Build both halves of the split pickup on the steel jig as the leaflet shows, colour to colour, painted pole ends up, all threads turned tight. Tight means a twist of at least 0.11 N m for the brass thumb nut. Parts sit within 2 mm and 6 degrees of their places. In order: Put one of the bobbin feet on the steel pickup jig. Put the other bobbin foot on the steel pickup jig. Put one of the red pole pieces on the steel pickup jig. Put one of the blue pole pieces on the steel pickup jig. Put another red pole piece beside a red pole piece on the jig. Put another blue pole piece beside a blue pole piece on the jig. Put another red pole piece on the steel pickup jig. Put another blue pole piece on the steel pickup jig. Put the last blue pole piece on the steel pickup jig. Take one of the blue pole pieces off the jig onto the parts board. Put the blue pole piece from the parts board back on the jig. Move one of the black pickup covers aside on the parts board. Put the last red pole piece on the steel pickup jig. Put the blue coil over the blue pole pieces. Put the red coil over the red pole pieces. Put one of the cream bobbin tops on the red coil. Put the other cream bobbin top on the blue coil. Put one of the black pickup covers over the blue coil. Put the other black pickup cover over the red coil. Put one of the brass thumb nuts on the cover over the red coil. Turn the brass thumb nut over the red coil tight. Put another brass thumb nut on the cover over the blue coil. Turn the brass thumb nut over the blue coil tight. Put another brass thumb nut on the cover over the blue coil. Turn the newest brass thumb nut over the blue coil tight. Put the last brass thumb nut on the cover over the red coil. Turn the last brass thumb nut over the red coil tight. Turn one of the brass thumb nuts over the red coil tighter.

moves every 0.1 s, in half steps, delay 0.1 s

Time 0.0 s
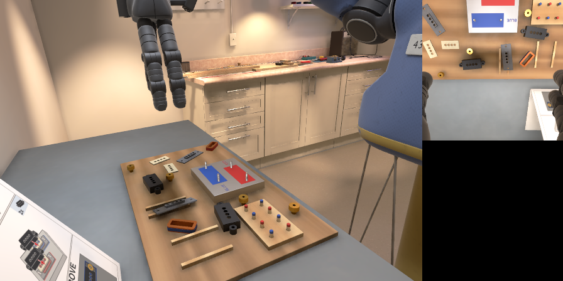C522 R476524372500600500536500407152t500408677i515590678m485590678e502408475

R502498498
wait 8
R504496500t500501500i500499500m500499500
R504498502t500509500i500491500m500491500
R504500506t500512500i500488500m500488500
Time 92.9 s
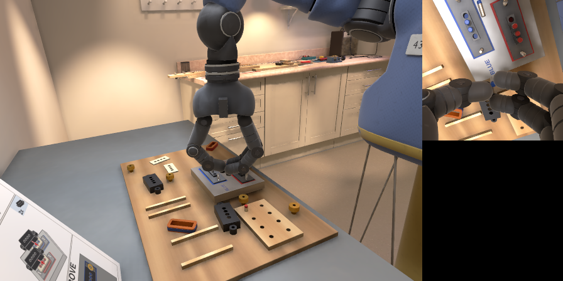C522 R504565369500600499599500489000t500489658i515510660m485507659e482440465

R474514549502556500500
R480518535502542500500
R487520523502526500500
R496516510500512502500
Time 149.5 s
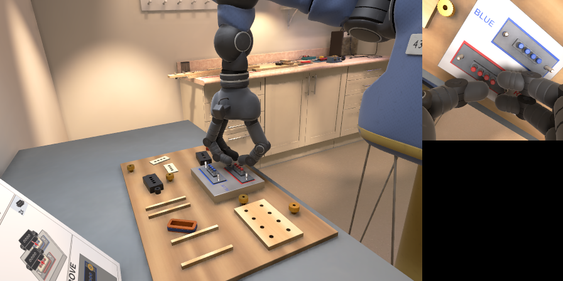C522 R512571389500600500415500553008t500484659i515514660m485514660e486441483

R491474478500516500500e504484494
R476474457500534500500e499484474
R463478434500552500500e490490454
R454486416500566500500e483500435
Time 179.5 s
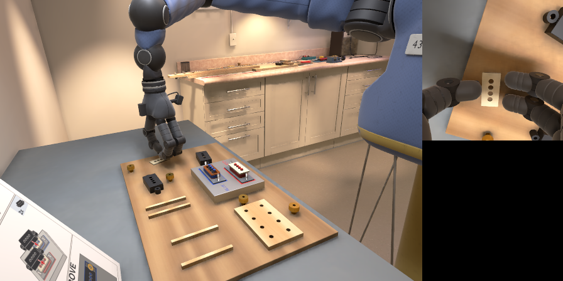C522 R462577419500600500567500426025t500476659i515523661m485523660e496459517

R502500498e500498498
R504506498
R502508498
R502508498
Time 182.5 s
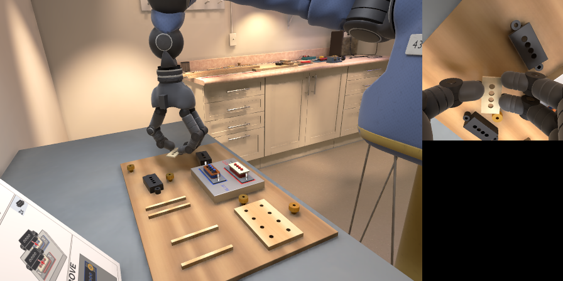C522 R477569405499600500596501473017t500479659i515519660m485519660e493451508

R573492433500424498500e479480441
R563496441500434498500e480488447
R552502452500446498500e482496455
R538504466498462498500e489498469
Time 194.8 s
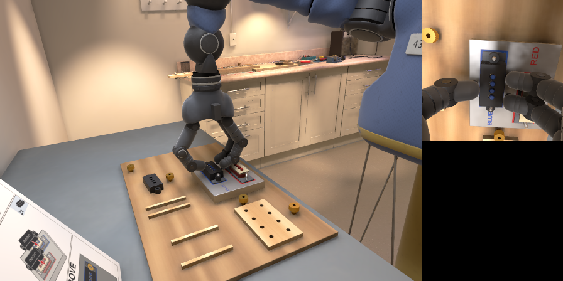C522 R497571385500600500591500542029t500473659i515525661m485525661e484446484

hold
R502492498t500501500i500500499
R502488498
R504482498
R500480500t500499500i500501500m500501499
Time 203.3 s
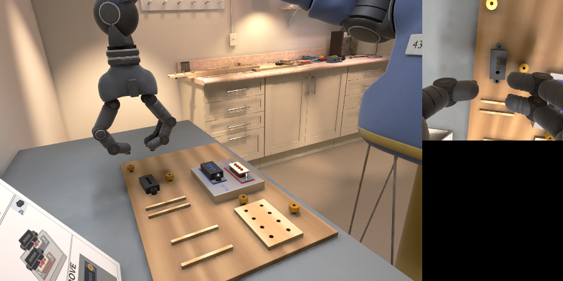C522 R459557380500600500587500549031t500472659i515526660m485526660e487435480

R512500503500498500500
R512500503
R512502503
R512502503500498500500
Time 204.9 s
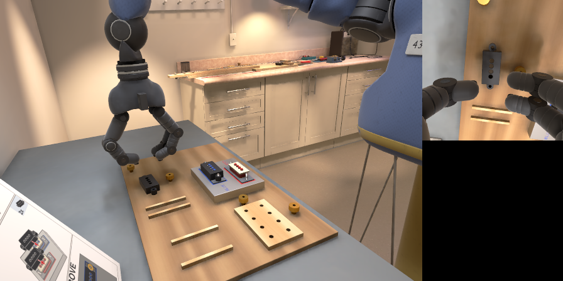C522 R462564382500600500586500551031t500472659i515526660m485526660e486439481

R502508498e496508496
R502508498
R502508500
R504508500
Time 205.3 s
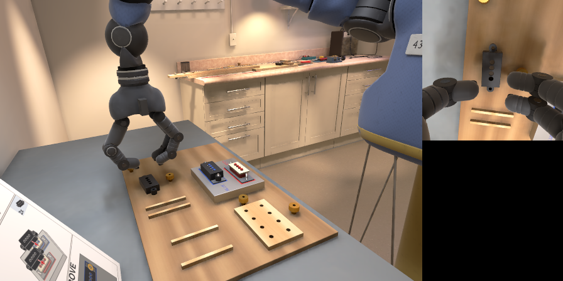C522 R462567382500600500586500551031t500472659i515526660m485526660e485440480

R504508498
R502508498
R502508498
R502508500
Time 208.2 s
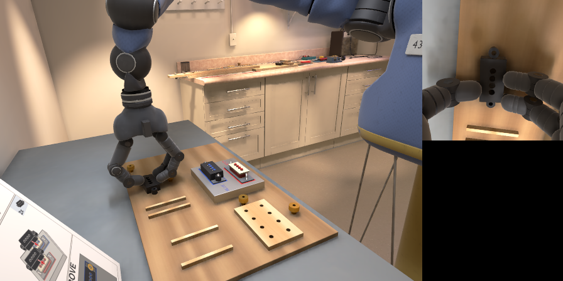C522 R462577382500600500586500551023t500476659i515521660m485522660e483446479

hold
R502490500
R504482500
R512470499e508480500
R526462499502502500500e510476504
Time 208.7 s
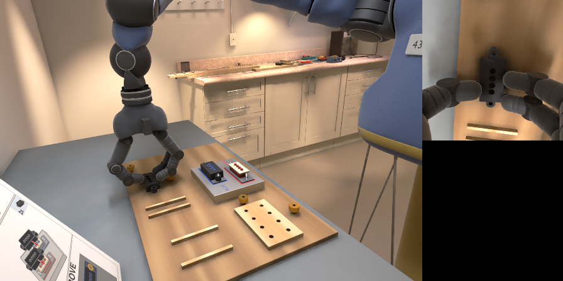C522 R462576382500600500586500551023t500475659i515521660m485521660e483445479

R554458498502504500500e511480513
R582462500500504500500e513482517
R604468501500504500500e511484515
R616476501500506498500e510484508
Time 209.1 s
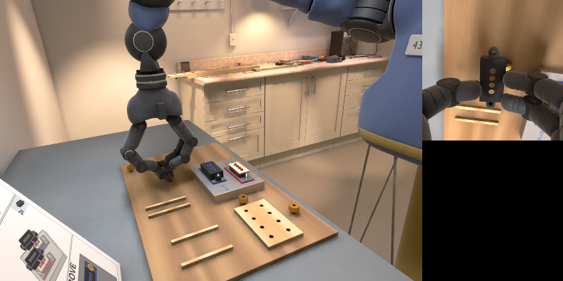C522 R473568382499600500587501549023t500475659i515521660m485521660e486439481

R620484499500508498500
R618490499502506498500
R604496501502504498500
R586500500500504498500e499498488
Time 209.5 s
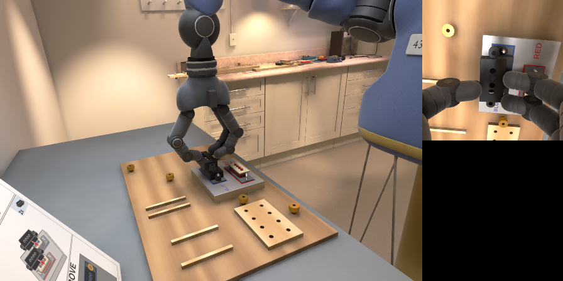C522 R498564382499600500590501544023t500476659i515521660m485521660e487436481

R566506499500504498500e496500490
R546506498e494506492
R524506499e494512500
R508506498e496510506
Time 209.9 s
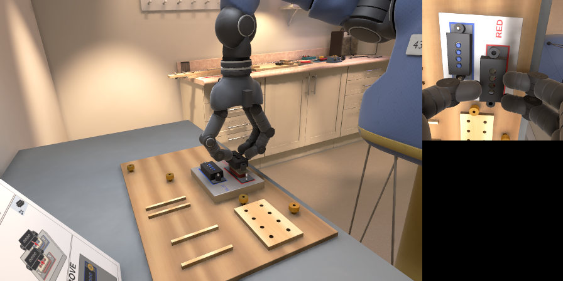C522 R512565382499600500591501542023t500476659i515521660m485521660e487435477

R502504498500500498500e498508506
Re498508508
hold
hold
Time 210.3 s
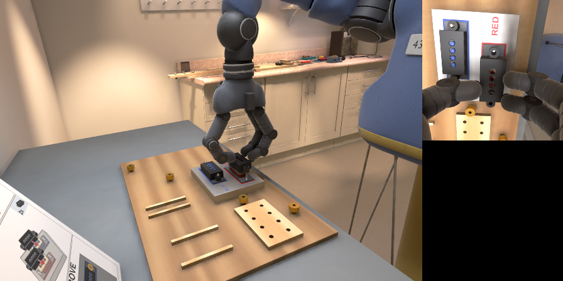C522 R513566382500600500591500542023t500476659i515521660m485521660e486436477

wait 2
R502500500
R502502500
R504502498
R504502498
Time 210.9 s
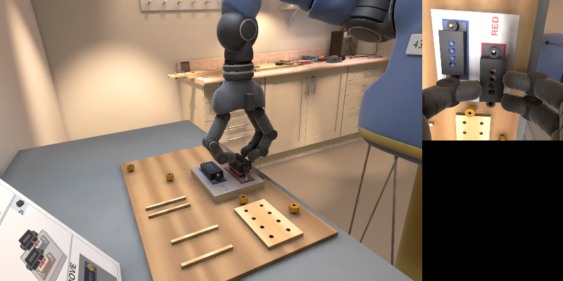C522 R513567383500600500591500542023t500476659i515521660m485521660e486436477

R502502498
R502502498
R502502498
R502502498
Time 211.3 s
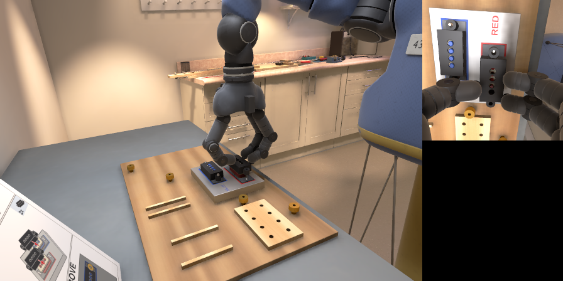C522 R513568382500600500591500542023t500476659i515521660m485521660e486437476

R502502500
R504506500
R504508498
R502506498
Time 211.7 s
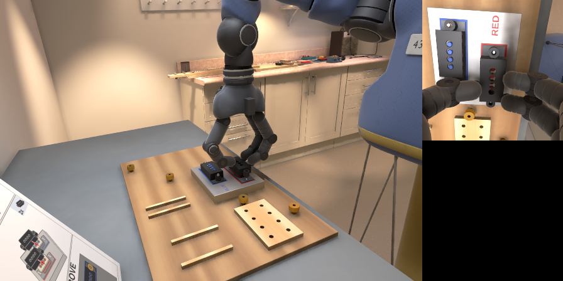C522 R513569383500600500591500542023t500476659i515521660m485521660e485438476

R502502498
R502500498
R502502498
R504502500
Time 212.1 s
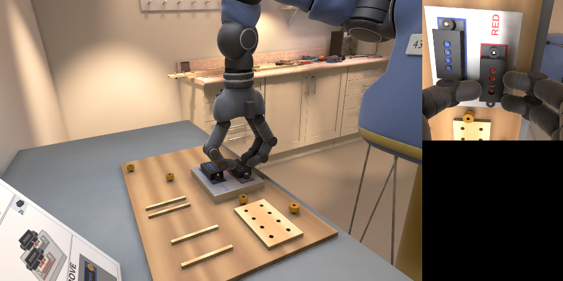C522 R513570382500600500591500542023t500476659i515521660m485521660e485439475

R504502500
hold
hold
R502498498t500504498i500496498
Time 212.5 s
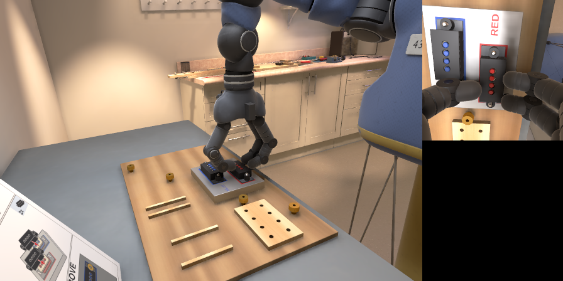C522 R513571383500600500591500542023t500475659i515521660m485521660e484439475

Rt500501499i500499499m500499499
Rt500499500i500501500m500501500
Rt500498500i500502500m500503500
Rt500497500i500503500
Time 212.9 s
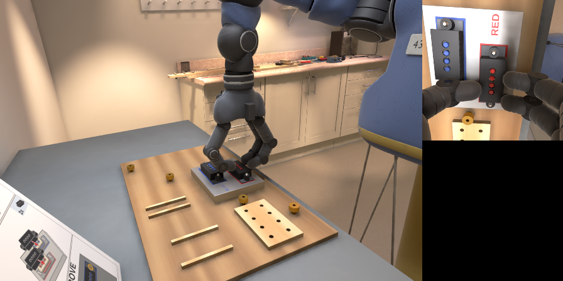C522 R513571382500600500591500542024t500475659i515521660m485521660e484440475

Rt500498500i500503500m500503500
hold
Rt500501500
hold
R502494498
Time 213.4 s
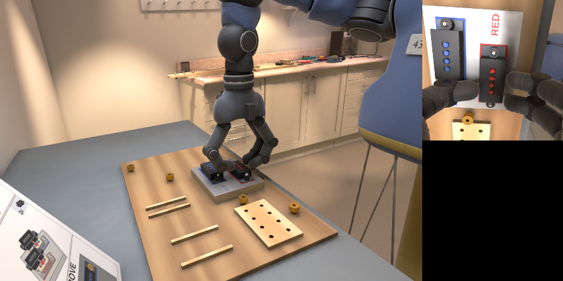C522 R513571382500600500591500542029t500473659i515525660m485525660e484440475

R502488498e506492508
R502484498
R504480498t500504500i500496500m500496500
R510482492500490500500t500505500i500495500m500495500
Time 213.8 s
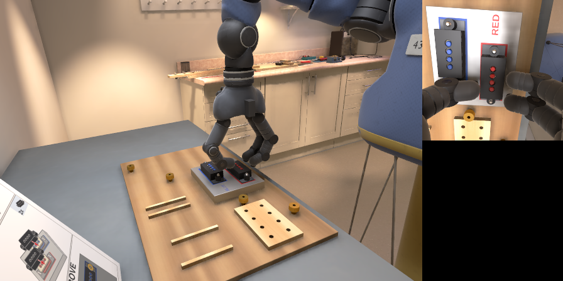C522 R513569382500600500591500542028t500474659i515525660m485525660e485438476

R517486481500474500500t500505500i500495500m500495500
R525490469500458500500t500499500i500499500m500499500
R532492461500446500500t500500499i500498499m500499499e496488452
R540494454500434500500t500501500i500499500m500498500e497484436
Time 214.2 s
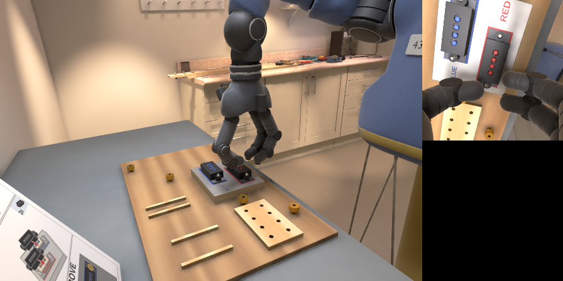C522 R517567378500600500578500562020t500478659i515520660m485520660e485435471

R544496448500426500500t500501500m500499500e493490432
R546502446500424500500t500502499i500497499m500497499e491496430
R544504448500424500500t500501500i500499500m500499500e495498428
R544506448500426500500t500502499i500498499m500498499e495502430
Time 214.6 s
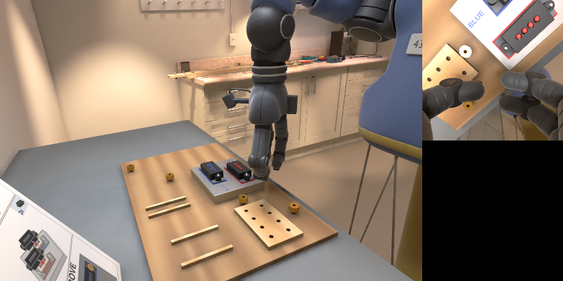C522 R526567367500600500533500595016t500479658i515518660m485518660e484432454

R542508450500430500500t500501501i500501501m500500501e495506434
R536512458500440500500e495510442
R532516465500450498500e496510452
R523518475500464498500
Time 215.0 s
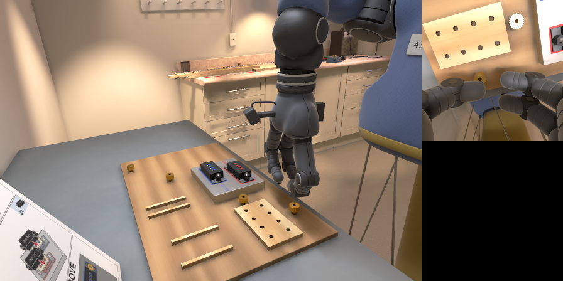C522 R534569357500600501483499599015t500480659i515518660m485518660e484431437

R515520485498476500500
R508516492
R504510498
R504504500500500500500
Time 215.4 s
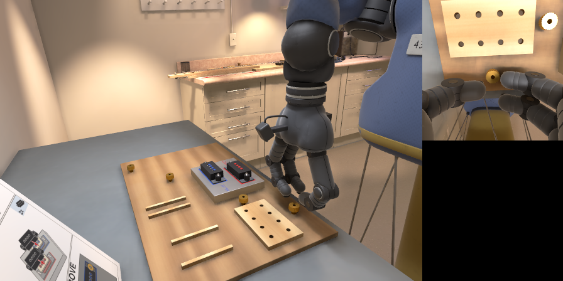C522 R537574354500600500468500595016t500480659i515518660m485518660e483434430

hold
R502498498
hold
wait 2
R502500498
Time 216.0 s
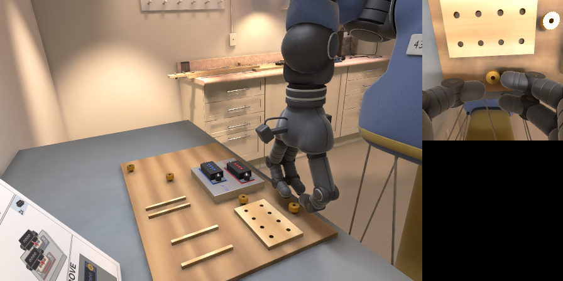C522 R537574354500600500468500595016t500480659i515518660m485518660e483435430

R502504498
R502508498
R502510498
R502510498
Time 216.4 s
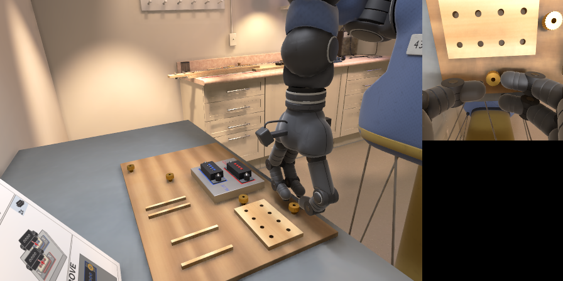C522 R537576353500600500468500595016t500480659i515518660m485518660e482436429

R502508500
R502508500
R502506498
R502502498
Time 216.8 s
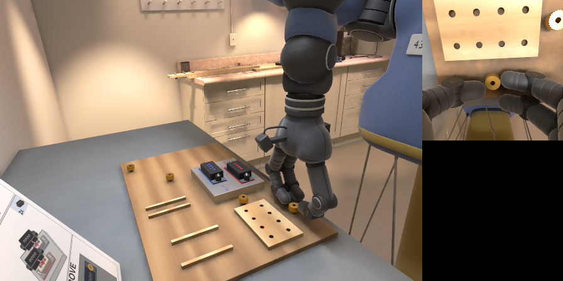C522 R537578354500600500468500595016t500480659i515518660m485518660e481438429

hold
Rt500503500i500496500m500496500
Rt500505500i500495500m500495500
Rt500505500i500494500m500495500
Rt500499500i500500499m500495500
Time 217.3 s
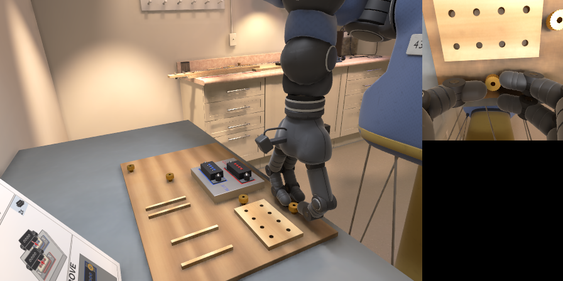C522 R537578353500600500468500595011t500482659i515516661m485515660e481438429

Rm500495500
Rm500494500
Rt500502499i500498499m500500499
Rt500504498i500496499m500500498
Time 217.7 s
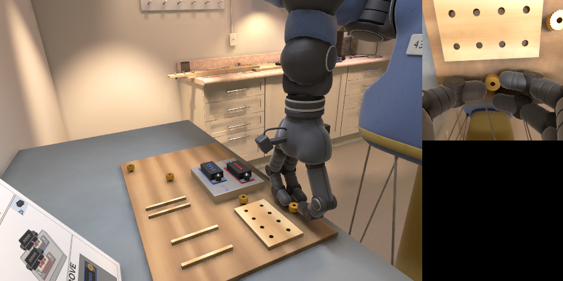C522 R537578353500600500468500595009t500481659i515517660m485509661e481438429

Rt500506497i500495498m500499498
Ri500495498
Ri500494497
hold
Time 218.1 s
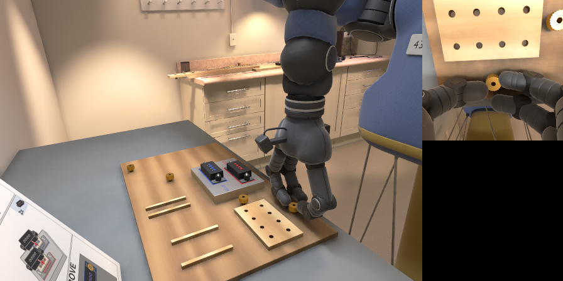C522 R537578353500600500468500595007t500483658i515516661m485508659e481438429

Rm500499500
Ri500493497
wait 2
R502492498
R502486500
R500474504500492500500
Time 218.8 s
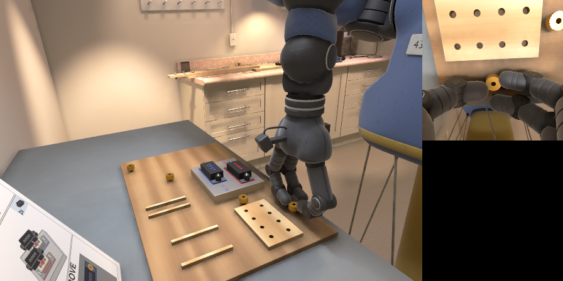C522 R537577353500600500468500595006t500483658i515516661m485507658e481438429

R496462510500480500500
R485460521500462500500e512468551
R477464531502444500500
R470472537502430500500
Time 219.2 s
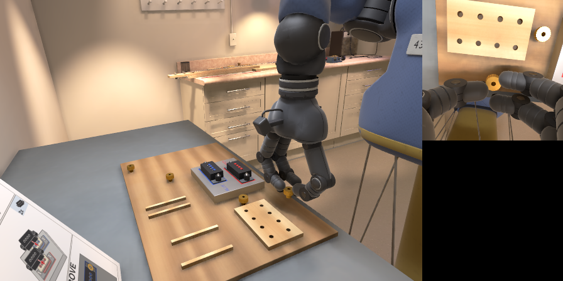C522 R534570357500600500448500586006t500483658i515516661m485507658e483432435

R464478540500422500500
R464484542500420500500e507494574
R464488542502420500500e509492566
R466492541502420500500e507498564
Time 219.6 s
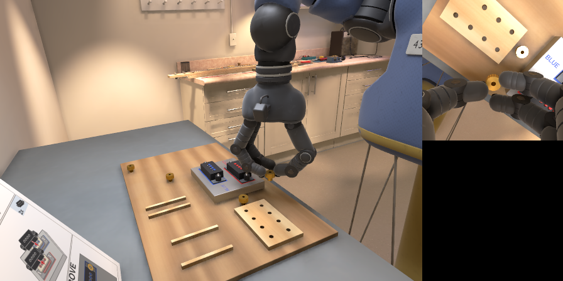C522 R526566366500600499409500542006t500483658i515516661m485507658e485429451

R466494539502422500500e505506564
R470496535500432502500e505506556
R477500529500442502500e504508546
R483502521502456500500e503508532
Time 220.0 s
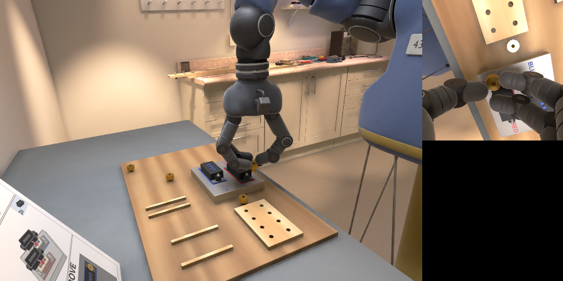C522 R518566375500600499401500488006t500483658i515516661m485507658e486429464

R489506516502470500500
R496506508
R500506500500496502500
R502504498
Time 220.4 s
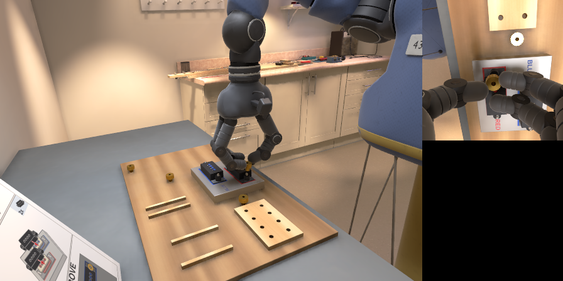C522 R516567378500600500405500470006t500483658i515516661m485507658e487431469

hold
hold
R502498498500498500500
R500500496500496500500
hold
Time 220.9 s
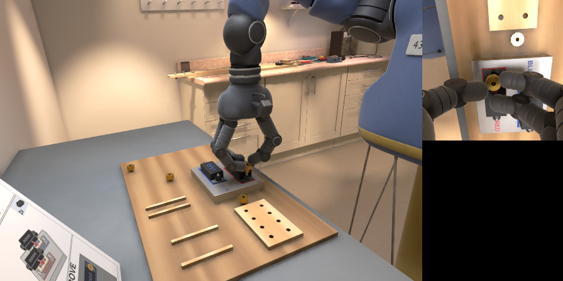C522 R516568378500600500405500469006t500483658i515516661m485507658e486431469

R502500498t500504499i500492496
hold
R504500500
hold
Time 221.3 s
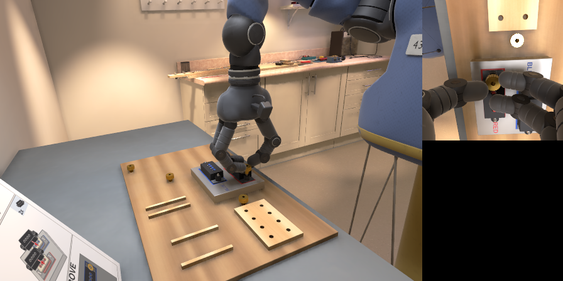C522 R515568377500600500405500468006t500483659i515516661m485507658e486432468

hold
Rt500504498m500499500
hold
hold
R502496498
R502494498
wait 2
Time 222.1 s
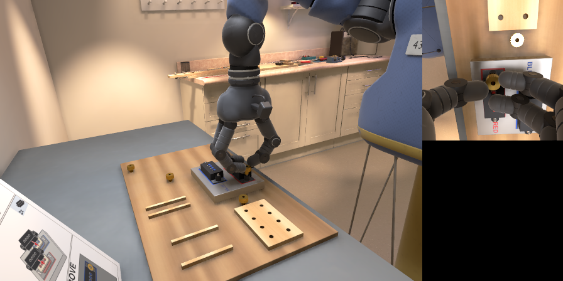C522 R515568378500600500405500468005t500483659i515516661m485506658e486432468

hold
R502498498
hold
hold
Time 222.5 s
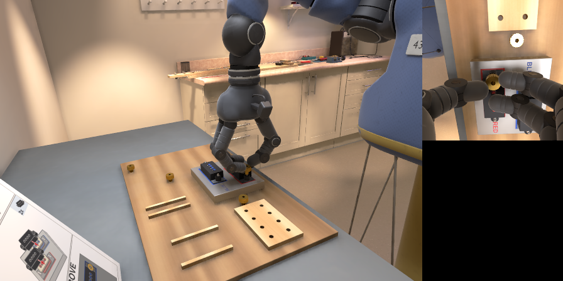C522 R515568377500600500405500468005t500483659i515516661m485506658e486432468

R504500498
hold
hold
R504500498500538500500
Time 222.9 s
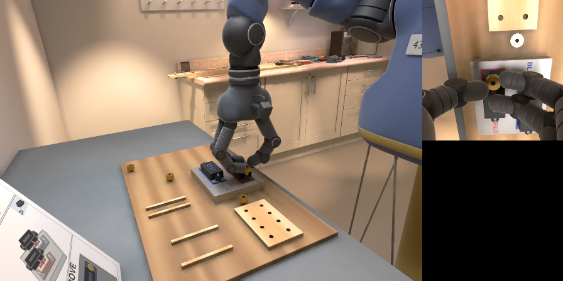C522 R515569377500600500405500468005t500483659i515516661m485506658e486432468

R508500498500576500500e498506502
R508500498500590500500e498504500
R508500496500592500500e496508500
R508500494500592500500e496510500
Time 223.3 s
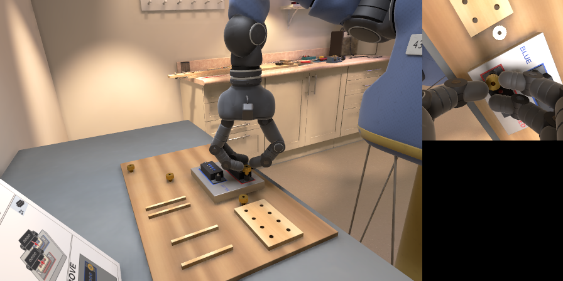C522 R516569378500600500402500521005t500483659i515516661m485506658e486432468

R506500494500592500500e496510500
R506500494500592500500
R504500492500592500500e494510500
R504500492500590500500e496506498
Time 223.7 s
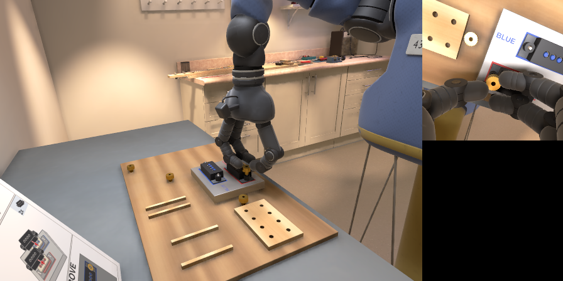C522 R517569377500600500439500579005t500484659i515516660m485506658e485433467

R504500492500592500500e496508500
R502500492500596500500e496510502
R500500492500594500500e496510502
R500500492500594500500e494512506
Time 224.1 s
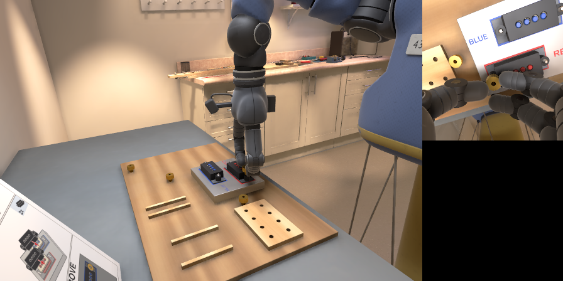C522 R518569376500600500505500600005t500484659i515516661m485506658e485434466

R498500492500596500500e494514504
R498500494500598500500e496510506
R498500494500596500500
R498500496500594500500e496510508
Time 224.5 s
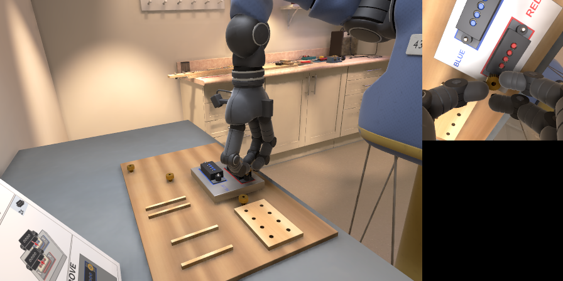C522 R517569375500600500570500571005t500484659i515517661m485506658e484435465

R496500498500596502500
R496500498500596502500t500504498i500490495e496512510
R496498500500594500500
R496498500498594500500e499510516
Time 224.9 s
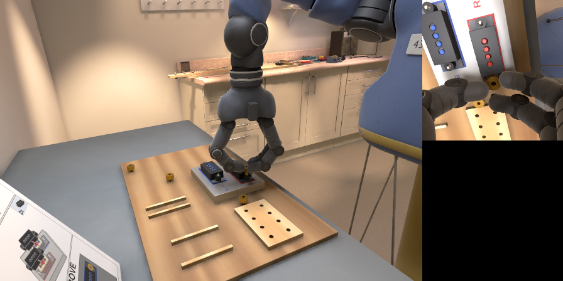C522 R516569374500600500600500506005t500484659i515516661m485506658e483436465

R498500500500596500500
R498498502500596500500e497512512
R498498502500594500500
R500498504500594502500e497510514
